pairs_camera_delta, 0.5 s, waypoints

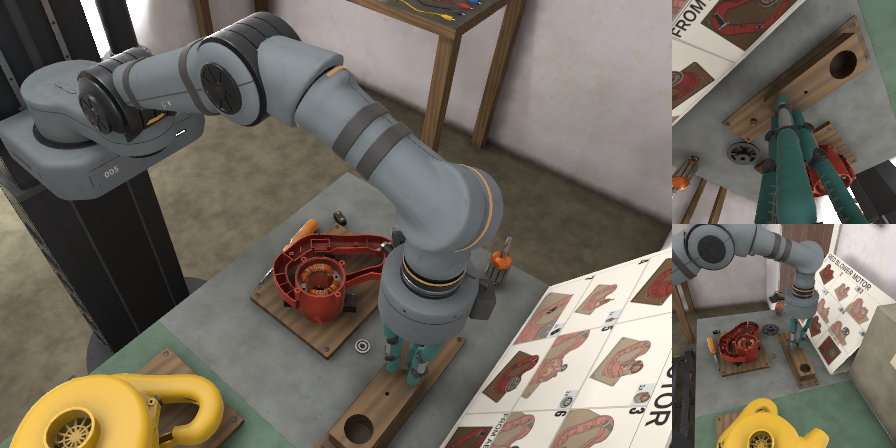R 94 186 664, -2 68 73, -58 59 -56, 20. Camera 670, 2 -68 -73

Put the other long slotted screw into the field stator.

position x=+0 y=+0 z=+0 grip=-20
